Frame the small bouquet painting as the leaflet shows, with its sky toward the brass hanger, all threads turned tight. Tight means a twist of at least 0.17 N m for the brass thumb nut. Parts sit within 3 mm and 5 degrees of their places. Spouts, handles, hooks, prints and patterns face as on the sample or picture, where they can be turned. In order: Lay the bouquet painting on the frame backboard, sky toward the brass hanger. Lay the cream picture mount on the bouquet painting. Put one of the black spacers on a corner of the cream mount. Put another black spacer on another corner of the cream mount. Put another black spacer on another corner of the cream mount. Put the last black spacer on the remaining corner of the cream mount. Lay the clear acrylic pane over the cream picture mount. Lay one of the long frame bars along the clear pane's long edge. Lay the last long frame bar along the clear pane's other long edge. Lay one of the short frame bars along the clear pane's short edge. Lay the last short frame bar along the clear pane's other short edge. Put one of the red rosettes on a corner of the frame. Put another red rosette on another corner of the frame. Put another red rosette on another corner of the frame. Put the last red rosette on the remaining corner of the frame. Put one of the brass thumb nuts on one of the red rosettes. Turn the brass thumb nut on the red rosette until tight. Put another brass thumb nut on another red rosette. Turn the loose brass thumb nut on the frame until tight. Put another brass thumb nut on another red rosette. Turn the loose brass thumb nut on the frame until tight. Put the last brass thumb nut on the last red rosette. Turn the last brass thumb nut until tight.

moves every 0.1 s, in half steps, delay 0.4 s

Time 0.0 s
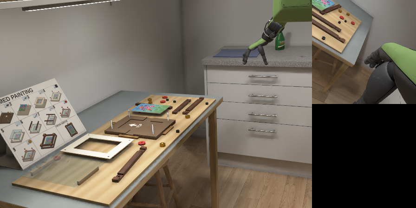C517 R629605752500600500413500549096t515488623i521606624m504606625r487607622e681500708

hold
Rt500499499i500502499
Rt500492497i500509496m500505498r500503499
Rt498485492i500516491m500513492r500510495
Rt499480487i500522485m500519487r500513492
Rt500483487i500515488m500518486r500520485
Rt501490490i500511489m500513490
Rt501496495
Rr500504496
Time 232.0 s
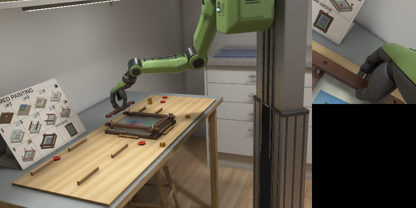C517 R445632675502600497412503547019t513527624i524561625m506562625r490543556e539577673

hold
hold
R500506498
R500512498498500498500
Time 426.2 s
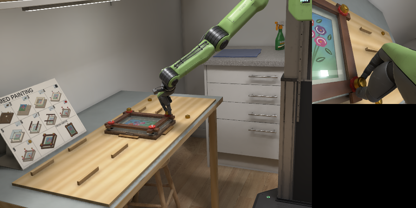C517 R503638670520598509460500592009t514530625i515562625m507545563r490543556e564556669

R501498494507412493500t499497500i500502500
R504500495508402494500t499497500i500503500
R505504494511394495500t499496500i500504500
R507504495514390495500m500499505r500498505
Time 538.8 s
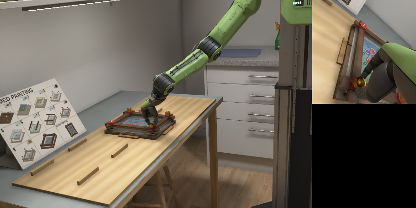C517 R484638632510598516415500552013t514528624i517566626m506545563r490543556e555566660

Rt502500500m500498507r500497507
Rt502504500i499495499m500499509r500498509
Rt501505500
Ri500494500
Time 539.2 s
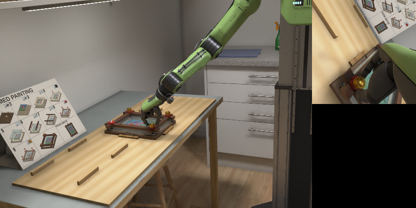C517 R484638632504596527401500514016t513525624i516568626m506545564r490543556e556566666

Rt501504500i500501500
Rt500502499i500497499
R501500502500504500500t501509498i501490497m500500498r500500498
R500500500498506501500t502516495i503482494m500500497r500500497
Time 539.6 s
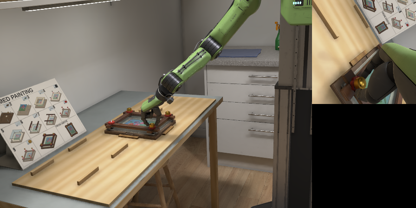C517 R484638632504596526401500514011t515529624i515565625m506543573r490540566e556566666

R500500500498508501500t502518494i503481493m500500497
R502498499497512500500t502519494i503481494m500500497r500500497
R502498499497514500500m500500497r500500497
R500498500498514501500t503518494m500500497
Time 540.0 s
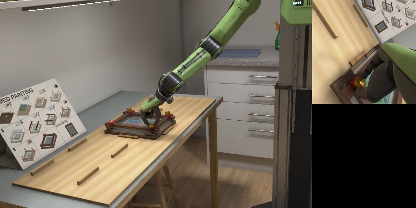C517 R484638632504597526401500517009t515530624i516564625m506544572r490540565e556566666

R500498500498512501500m500500497r500500497
R503498500498512501500
R503498500498514501500t505519494m500500497r500501497
R501500502498514501500
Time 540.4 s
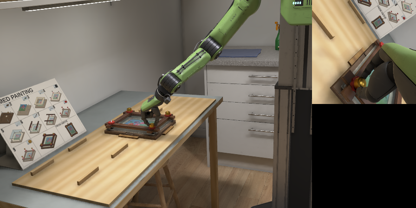C517 R484638632506597524403500526008t513531624i516563625m506544569r490540561e556566664

R501500502498514501500m500500497r500501498
R503498500498514501500
R501498502498514501500t507519494m500501498r500501498
R501500502498514501500
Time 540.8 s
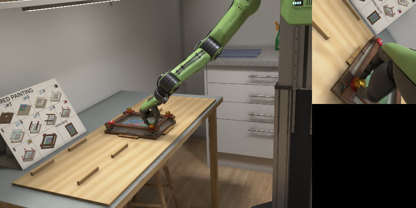C517 R484638632508597521406500535008t512531624i516563625m507544565r490541558e555566662

R501498502498514501500
R501498502498514501500t509519494r500501500
R501500502498514501500
R503498500498514501500
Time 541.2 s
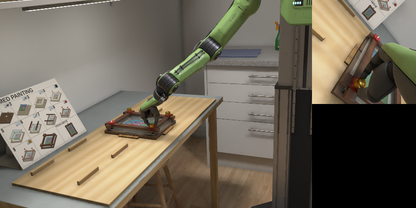C517 R484638632509598519410500544008t511530624i517563625m507545563r490542556e555566660

R503498500t511520494
R499498496
hold
R497498492
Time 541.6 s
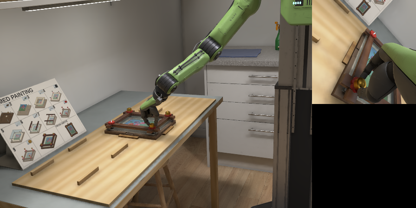C517 R485638633510598517415500552008t513531624i516562625m507545563r490543556e554566658

Rt505514496i501487496
Rt502505499i500496499
R498496494500496500500t500499500i500501500
R498490494502490499500t501498500i501502500
R498486494504484499500t501497500i501502500
R499480496508476497500t501496500i501503500
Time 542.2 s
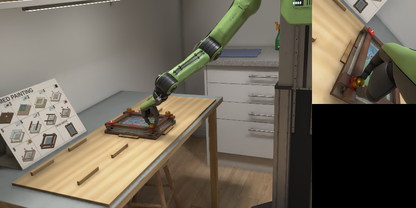C517 R485638633510598516415500553008t514531624i515563625m507545563r490543556e554566658

R502478499510470497500t501495500i500505500m500499505r500498504
R500484500508480497500i499504500m500498507r500499505
Rm500498508r500499505
R500500497500500500500t500499500i499501500m500500506r500499506
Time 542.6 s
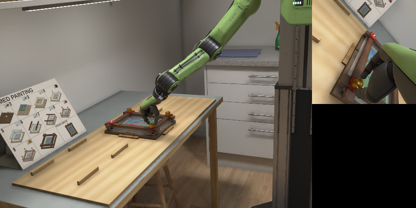C517 R484635632509597521410500543013t514528624i516566626m507545563r490543556e554565660

Rm500501505
Rm500500502r500499504
R501500502m500500502
hold
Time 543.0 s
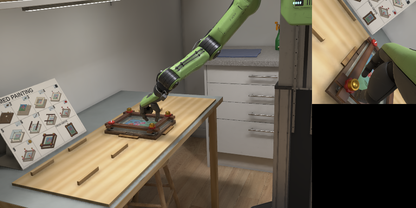C517 R484633632509596525406499535017t515524624i515570626m507543571r490541562e554565662

hold
R500500500
hold
hold
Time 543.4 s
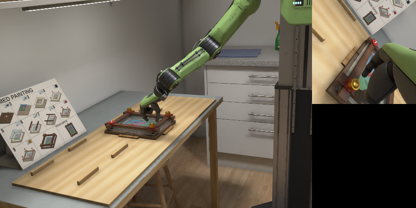C517 R485633632508597525406499535018t515524624i515570626m507543574r490540566e554565663

Rt500499501i500502501
Rt500491502i501511502m499501511
Rt500479502i502522502m498514535
Rt500470499i505526499m497543548
Rt500473497i504522497m498557539
Ri506514497m502549517
Rm503527502
Rm502511499
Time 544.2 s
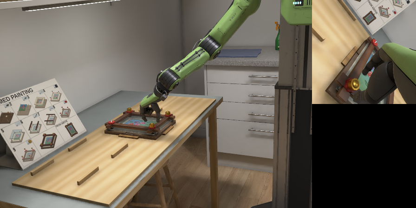C517 R485633632508596525406499535042t515510627i516587628m505547598r490540566e554565663

hold
Rt500507501i501489501m500491500
Rt500511501i501485501m500488500
Rt500515501i500486501m500489500
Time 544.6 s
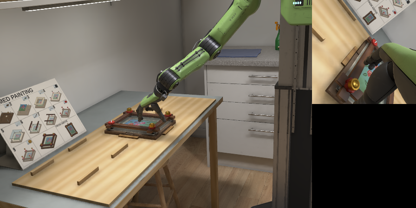C517 R485633632508597525406499535096t515489623i523605624m506604626r490540566e554565663

Rt500512500i500489500m500489500
Rt500511500i500488500m500488500
Rt500513500i500489500m500488500
Rt500513500i500489500m500488500
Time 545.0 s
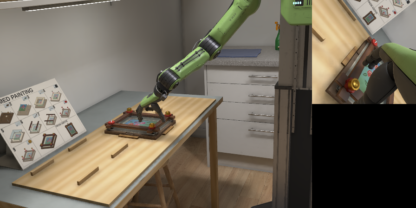C517 R485633632508597525406499535083t515497624i524593625m506596625r490540566e554565663

Rt500511500i500488500m500488500
Rt500509500i500494500m500488500
Rt500503500i500495500m500494500
Rt500503500m500496500
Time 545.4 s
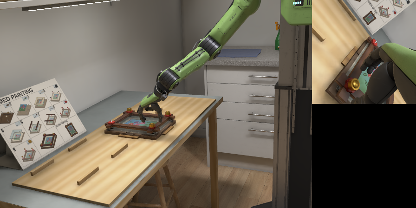C517 R485633632508597525406499535055t515512625i524580626m506583626r490540566e554565663

Rt500499500
Rt501506499i500496499m500496499r500500499
Rt500503500i500499500m500499500r500500501
hold
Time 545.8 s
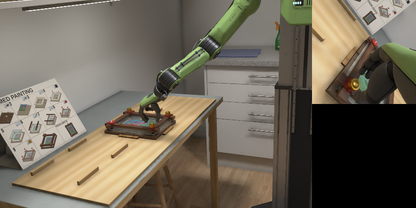C517 R485633632508597525406499535035t515521625i524571626m506571626r490540566e554565663

Rm500502500r500500501
Ri500501500m500501500
hold
hold
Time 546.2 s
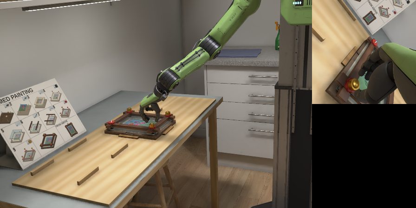C517 R485633632508597525406499535030t515524625i524569626m506569625r490540566e554565663

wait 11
R502502499
R502504499
R500506500498500501500
R500508500
R501510502498500501500
R500512500497500500500
R500512500497500500500
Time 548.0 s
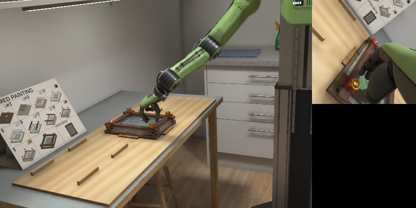C517 R485634632509597524406499535030t515524625i524569626m506569625r490540566e554565663

R502512499496500501500
R501508502
R501504502
hold
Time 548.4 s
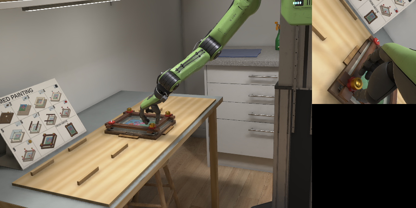C517 R485636632508597523406500535030t515524625i524569626m506569625r490540566e555566662

hold
Rt500506500i500494500m500495500
R500500500
Rt500506500i500494500m500495500
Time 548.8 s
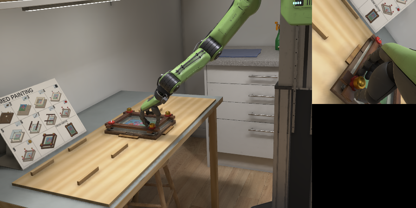C517 R485638632508597521406500535030t515524625i524569626m506569625r490540566e555566662

Rt500505500i500494500m500495500
Rt500500499i500499500m500495500
Rm500495500
Rt500503499i499496499m500499499
Rt501512498i499491498m500496498r500500498
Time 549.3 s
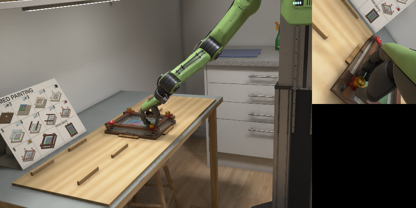C517 R485638632508597521406500535020t515529625i524564626m506564625r490540566e555566662

Rt502521494i498488496m500493496r500500497
R502500499t503523493i498487496m500491496
Rr500500497
Rt503522492i498487496m499491496r500500497
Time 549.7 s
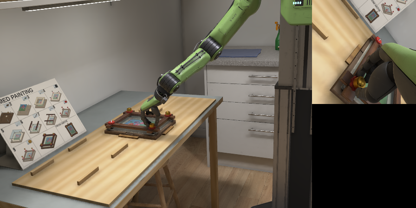C517 R484638632508597521406500535018t515529624i524563626m506561626r490540566e555566662

hold
R500500497r500500497
hold
hold
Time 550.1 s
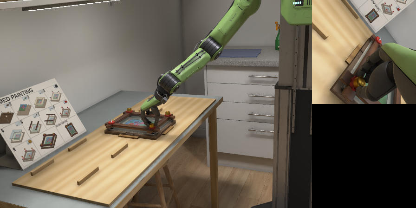C517 R485638632508597521406500535015t514532624i524563626m507560625r490540562e555566662

R499500498498510501500i497486495r500501497
R500500500496520501500
R500500500496526501500
R501500502497526502500t505523492m500490496r500501499
R501500502497526502500t507524491i498486495m500489495
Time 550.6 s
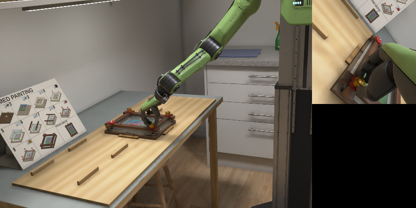C517 R485638632508598520407500537015t514532624i524563626m506560625r490541559e555566662

R502500503497528502500r500501499
R502500503497528502500
R501500502498526501500
R501502502498526501500t509524491i496486495m499491496
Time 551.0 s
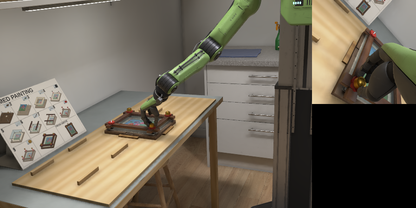C517 R485638632510598516416500554015t511532624i524562626m506561625r490542557e554566658

R501502502498526501500
R502502503498516501500t512524491
R502502503500506500500
Rt514524491
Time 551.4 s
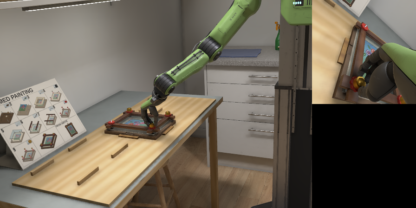C517 R485638632511599511428500570013t510532624i526561625m506559624r490543556e553565654

hold
R501502502502504499500t515524491i495485495m500493497
R501502502500512500500
R501502502498522501500
R500500503498526501500t515525490
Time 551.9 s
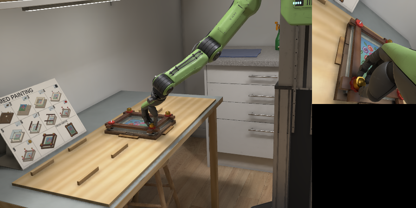C517 R485638632510599510433500574012t509533624i526561625m505558624r490543556e553565652

R498500501498528501500
R496500498497528502500i497483494m500499500
R493500498498526504500
R493500498498526504500t513524491i498482493m500503502
